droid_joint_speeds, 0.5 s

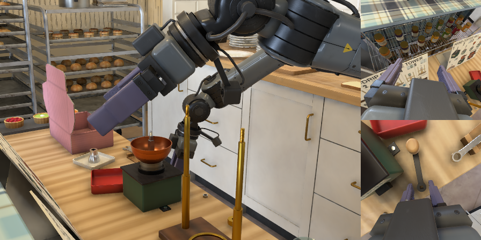R joints -20 9 28 71 -29 -37 2, 256 -457 17, 29 -1 -96, -4 -100 0, 40. L joints -20 -4 -9 132 1 -63 -10, 454 159 404, 75 -16 -64, -21 -98 0, 94. Torso joints 694. Base. Camera 469 706 564, -18 -93 -31, -98 19 1

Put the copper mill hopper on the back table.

[-0.16, -0.14, 0.27, 0.72, -0.46, -0.43, 0.44, 0.75, 0.00, 0.00, 0.01, 0.00, -0.01, 0.00, 0.00, 0.00, 0.000, 0.000, 0.000, 0.000]
